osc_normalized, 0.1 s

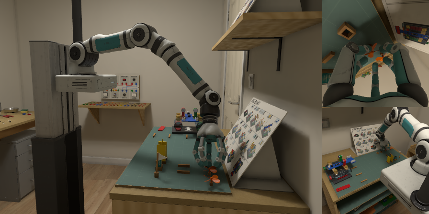R 683 -327 914, 0 -53 -85, -1 -85 53, 41, tips 0 -29 147, 27 -9 147, 17 23 146, -17 23 146, -27 -9 147. Base. Camera 600 -1149 1245, -12 98 -15, 99 12 1

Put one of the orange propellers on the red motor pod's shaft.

[-0.002, -0.002, -0.026, 0.000, 0.000, 0.000, 0.47, 0.000, 0.000, 0.000, 0.000, 0.000, 0.000, 0.000, 0.000, 0.000, 0.000, 0.000, 0.000, 0.000, 0.000, 0.000, 0.000, 0.000, 0.000]
